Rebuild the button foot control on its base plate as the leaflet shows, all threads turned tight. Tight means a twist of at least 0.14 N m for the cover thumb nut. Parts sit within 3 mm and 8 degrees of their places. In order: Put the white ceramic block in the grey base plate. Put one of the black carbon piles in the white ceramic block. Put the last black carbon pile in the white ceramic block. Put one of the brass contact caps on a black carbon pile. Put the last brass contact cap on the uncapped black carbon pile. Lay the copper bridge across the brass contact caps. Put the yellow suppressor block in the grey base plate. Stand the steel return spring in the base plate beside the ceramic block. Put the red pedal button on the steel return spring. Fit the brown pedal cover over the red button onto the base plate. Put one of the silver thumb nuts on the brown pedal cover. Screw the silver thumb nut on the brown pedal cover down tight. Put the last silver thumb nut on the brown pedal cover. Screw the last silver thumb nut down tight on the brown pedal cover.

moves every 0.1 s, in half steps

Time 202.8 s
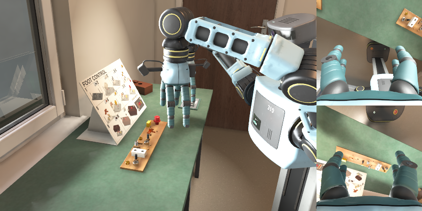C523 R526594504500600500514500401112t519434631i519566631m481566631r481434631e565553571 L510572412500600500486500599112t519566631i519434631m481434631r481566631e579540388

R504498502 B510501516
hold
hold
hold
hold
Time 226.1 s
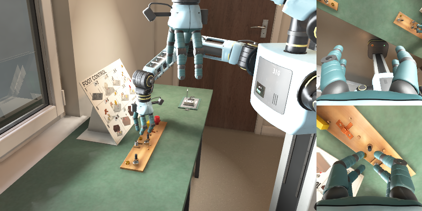C523 R487637510500600500547500412020t519482631i519518631m481518631r481482631e537557562 L514540407500600500484500599112t519566631i519434631m481434631r481566631e582509381

R504512502
R506524502
R504528502
R504526500
R502518500
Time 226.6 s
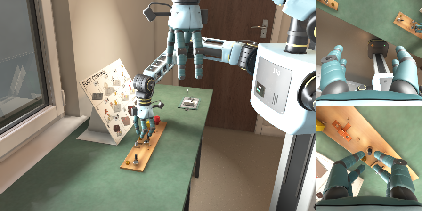C523 R487642510500600501547501412020t519482631i519518631m481518631r481482631e537559562 L514540407500600500484500599112t519566631i519434631m481434631r481566631e582509381

hold
hold
R504500500
Rt500504500i500496500m500496500r500504500
R502500500
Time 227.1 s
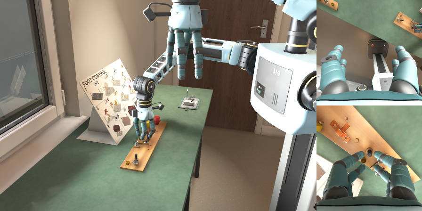C523 R487643510500600500547501412019t519483631i519518631m481518631r481482631e536559562 L514540407500600500484500599112t519566631i519434631m481434631r481566631e582509381

Rt500504500i500496500m500496500r500504500
Rt500504500i500496500m500496500r500504500
Rt500504500i500496500m500496500r500504500
Rt500504500i500496500m500496500r500504500
Rt500504500i500495500m500496500r500504500
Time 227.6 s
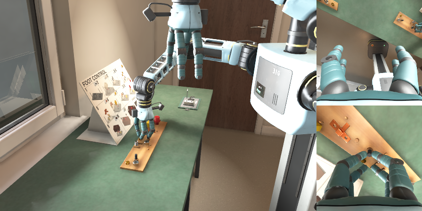C523 R487643510500600500547500412008t519489631i519512631m481512631r481488631e536559562 L514540407500600500484500599112t519566631i519434631m481434631r481566631e582509381

Rt500499500i500501500m500496500r500504500
Rm500496500r500504500
Rm500496500r500504500
Rm500496500r500504500
Rt500504499i500494498m500496498r500503498
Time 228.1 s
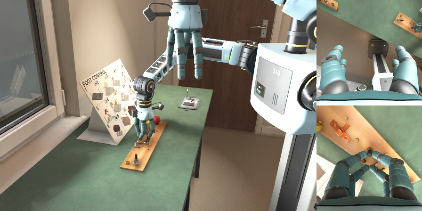C523 R487643510500600500547500412010t519488631i519513631m481507631r481493631e536559562 L514540407500600500484500599112t519566631i519434631m481434631r481566631e582509381

Rt500507498i500489496m500492496r500508496
Rt500505500i500495500m500497500r500503500
Rt500501500i500497499m500496499r500504499
Rt500504497i500492496m500491496r500509496
Rt500507496i500487493m500486493r500513493
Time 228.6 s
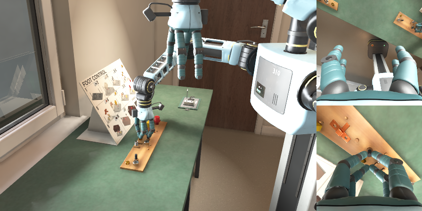C523 R487643510500600500547500412006t519489631i519512631m481506631r481494631e536559562 L514540407500600500484500599112t519566631i519434631m481434631r481566631e582509381

Ri500488494
Rt500508497r500513494
hold
hold
R502486500
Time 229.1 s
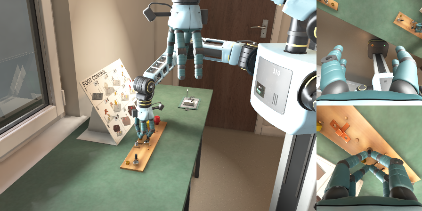C523 R487643510500600500547500412005t519490630i519511630m481506631r481494631e536559562 L514540407500600500484500599112t519566631i519434631m481434631r481566631e582509381

R504472504
R515458519500498500500
R529452542500496500500
R544456569500494498500
R556464591500492498500
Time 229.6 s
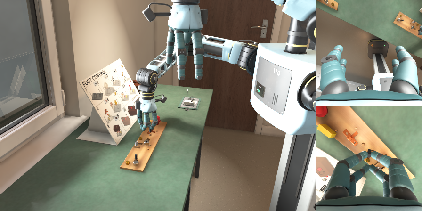C523 R491635516500600500549500413005t519490630i519511630m481506631r481494631e542556569 L514540407500600500484500599112t519566631i519434631m481434631r481566631e582509381

R564472602500492498500
R567480608500490500500
R567484608500490500500
R567486608502490498500
R569488608502492498500
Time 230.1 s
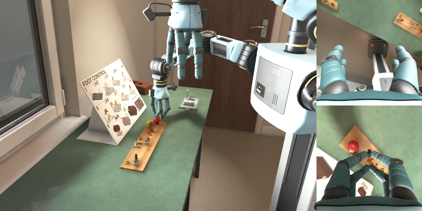C523 R505631540499600499555500416005t519490630i519511630m481506631r481494631e563559587 L514540407500600500484500599112t519566631i519434631m481434631r481566631e582509381

R569486608502492498500
R569488608502492498500
R569486608502490498500
R569488608502490498500e611546513
R569486608502490500500
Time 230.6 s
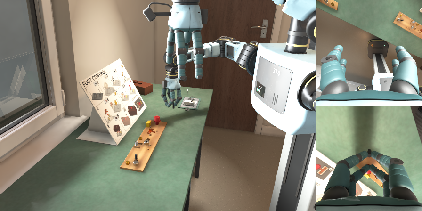C523 R519628563500600499560500420005t519490630i519511630m481506631r481494631e589567595 L514540407500600500484500599112t519566631i519434631m481434631r481566631e582509381

R569488608502492500500
R569488608502492498500
R569488608502490498500e583528485
R569486608502490498500e575526481
R569488608502490498500
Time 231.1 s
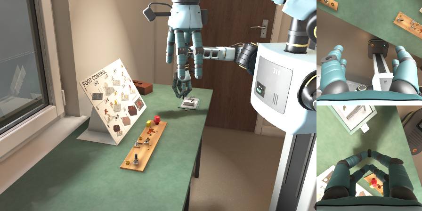C523 R534625587500600499566500425005t519490630i519511630m481506631r481494631e610576593 L514540407500600500484500599112t519566631i519434631m481434631r481566631e582509381

R569490608502492498500
R564498600502492500500
R555506589502494500500e537508486
R542522564502494500500
R526534538
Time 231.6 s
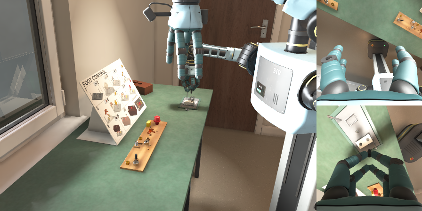C523 R546626607500600499570500428005t519490630i519511630m481506631r481494631e620578589 L514540407500600500484500599112t519566631i519434631m481434631r481566631e582509381

R513536517
R506528508
R504516502502500500500
hold
R502500498
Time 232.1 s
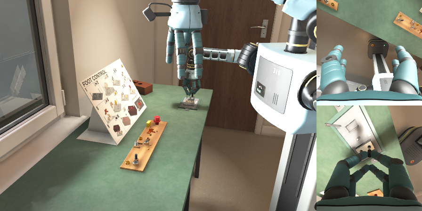C523 R548632610500600500570500429005t519490630i519511630m481506631r481494631e621578589 L514540407500600500484500599112t519566631i519434631m481434631r481566631e582509381

hold
hold
hold
hold
hold
R502498498
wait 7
R502510500
R502522500
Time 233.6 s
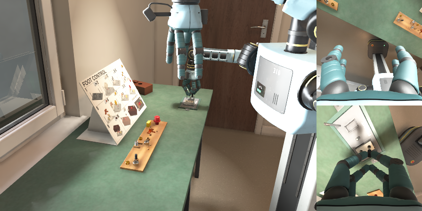C523 R547633610500600500570500429005t519490630i519511630m481506631r481494631e621578589 L514540407500600500484500599112t519566631i519434631m481434631r481566631e582509381

R502536502e498510498
R502540502
R504538502
R504532500
R502524498
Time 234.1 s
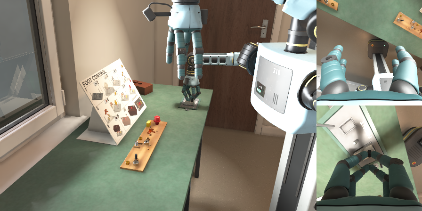C523 R548640610500600500570500429005t519490630i519511630m481506631r481494631e621579589 L514540407500600500484500599112t519566631i519434631m481434631r481566631e582509381

R502520498
hold
hold
hold
hold
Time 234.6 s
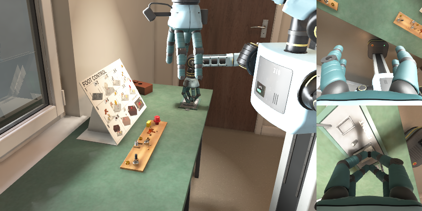C523 R548643610500600500570500429005t519490630i519511630m481506631r481494631e621579589 L514540407500600500484500599112t519566631i519434631m481434631r481566631e582509381

Rt500504499i500494498m500493497r500507497
R502498498500498500500t500501500i500500499m500500501r500499500
Rt500498500i500502500m500502500r500498500
Rt500496500i500504500m500504500r500496500
Rt500493500i500506500m500509499r500491500
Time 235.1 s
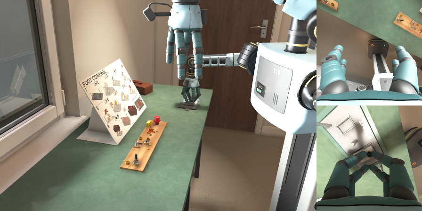C523 R548643610500600500571500429011t519487631i519514630m481508631r481491631e621579589 L514540407500600500484500599112t519566631i519434631m481434631r481566631e582509381

hold
Rt500498501i500502501m500507500
hold
Rt500501500
R502496500i500499500
R502484500
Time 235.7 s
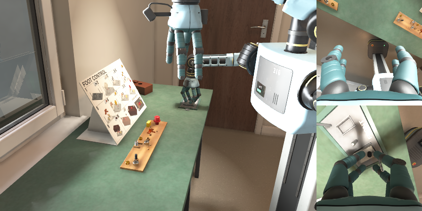C523 R548643610500600500571500429017t519484631i519517631m481516631r481484631e621579589 L514540407500600500484500599112t519566631i519434631m481434631r481566631e582509381

R502468498
R498444492e502498500
R493428480e498496502
R477430453e490500505
R463444424498502502500t500498500i500501500m500502500r500498500
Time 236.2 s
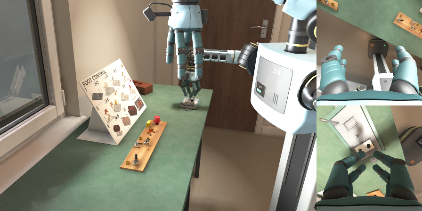C523 R546632607500600500571500429017t519484631i519517631m481516631r481484631e621578589 L514540407500600500484500599112t519566631i519434631m481434631r481566631e582509381

R452462399
R447478387496502502500
R445492383496502502500i500501500e447494517
R443500381494504504500e439492518
R443504381e431488518
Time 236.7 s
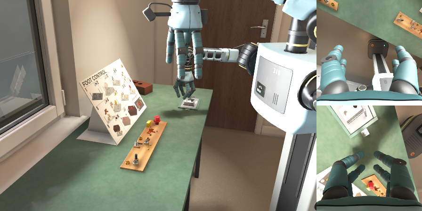C523 R534627584498600499569501428020t519482631i519518631m481518631r481482631e611577592 L514540407500600500484500599112t519566631i519434631m481434631r481566631e582509381

R445504379494504504500e421476517
R445504379e409472514
R445504379494502504500
R443504381494502504500
R443506381494504504500
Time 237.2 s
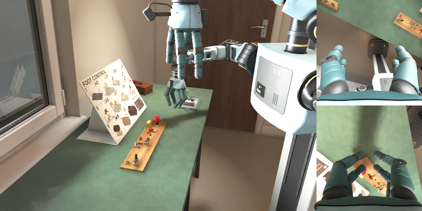C523 R521628558496600496568500427020t519482631i519518631m481518631r481482631e592570595 L514540407500600500484500599112t519566631i519434631m481434631r481566631e582509381

R445506381496504504500
R445506381496504504500
R445506379496502504500
R443506379494502504500
R443504379494502504500
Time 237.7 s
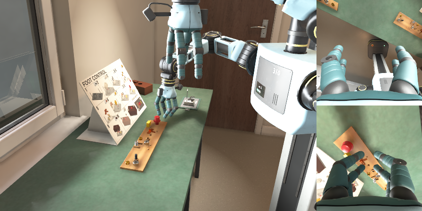C523 R509630532493600495566501425020t519482631i519518631m481518631r481482631e565558588 L514540407500600500484500599112t519566631i519434631m481434631r481566631e582509381

R445504381494504504500
R445506381
R445506379496504504500
R443506379494502506500
R443504379494502506500
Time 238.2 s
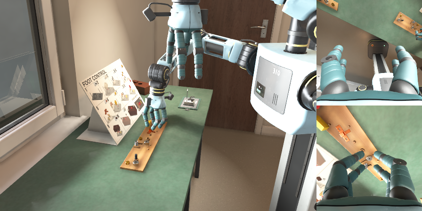C523 R496631507491599493564500423020t519482631i519518631m481518631r481482631e543554570 L514540407500600500484500599112t519566631i519434631m481434631r481566631e582509381

R443506381494502506500
R443504381496504506500e439506391
R445506383496504506500e449510391
R447508389e459510390
R454512403496502504500
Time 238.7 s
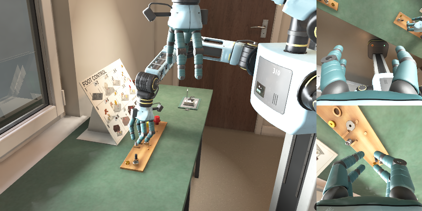C523 R483633481488599491563500422020t519482631i519518631m481518631r481482631e530556547 L514540407500600500484500599112t519566631i519434631m481434631r481566631e582509381

R463514422496502504500
R477516449
R488518473
R495514490
R498508498
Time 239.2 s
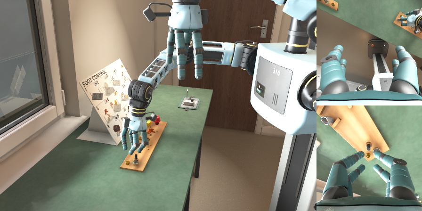C523 R478636470487599490562500421020t519482631i519518631m481518631r481482631e528559536 L514540407500600500484500599112t519566631i519434631m481434631r481566631e582509381

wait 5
R502500502
hold
hold
R502512504
R502524504
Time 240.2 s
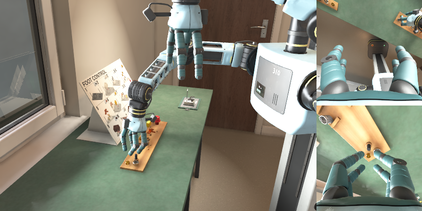C523 R478637470487599490562500421020t519482631i519518631m481518631r481482631e528559536 L514540407500600500484500599112t519566631i519434631m481434631r481566631e582509381

R502532504
R502528502
R502518502
hold
hold
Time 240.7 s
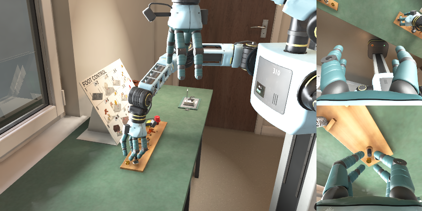C523 R478642471487599490562500421020t519482631i519518631m481518631r481482631e528562535 L514540407500600500484500599112t519566631i519434631m481434631r481566631e582509381

Rt500504500i500495500m500495500r500506500
hold
Rt500504500i500495500m500495500
R502500500t500504500i500495500m500495500r500506500
Rt500504500i500495500m500495500r500506500
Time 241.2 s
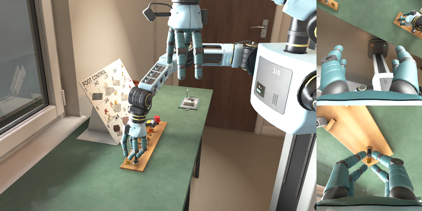C523 R478643471487599490562500421009t519487631i519512631m481512631r481489631e528562535 L514540407500600500484500599112t519566631i519434631m481434631r481566631e582509381

Rt500504500i500495500m500495500r500506500
Rt500499500i500499500m500495500r500506500
Rt500499500m500495500
Rt500502499i500496498m500498499r500502499
Rt500506498i500491497m500494497r500506497
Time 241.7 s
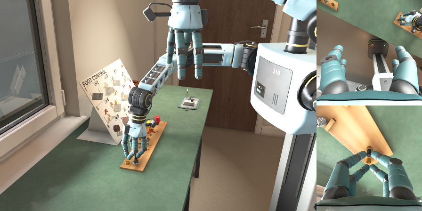C523 R478643471487599490562500421007t519488631i519511631m481508631r481494632e527562535 L514540407500600500484500599112t519566631i519434631m481434631r481566631e582509381

Rt500510497i500487495m500489495r500511494
Rt500510496i500486494m500488494r500513493
Rr500512494
hold
hold
R502484502t500508497i500486494
